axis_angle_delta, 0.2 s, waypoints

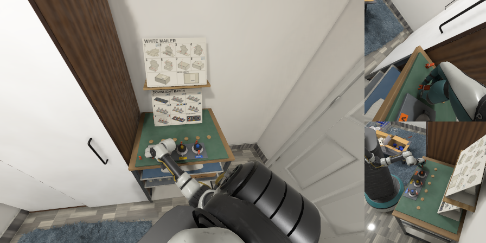R 514 -220 30, 29 -18 -94, 65 76 5, 1, tips 15 35 125, 16 58 125, 6 43 74, -10 40 65, -21 39 59. Base. Head -43 42. Camera 53 -60 753, 54 -51 -67, -68 -73 0

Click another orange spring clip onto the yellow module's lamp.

position: -0.7 -0.7 2.0; gripper: 0.0; thumb: 0.3 2.9 -1.2; index: 0.5 -2.6 -1.3; middle: 0.0 0.0 -0.5; ring: 0.0 0.0 -0.4; little: 0.1 0.0 -0.4
base: 0.0 0.0 0.0
head: 0.9 0.0
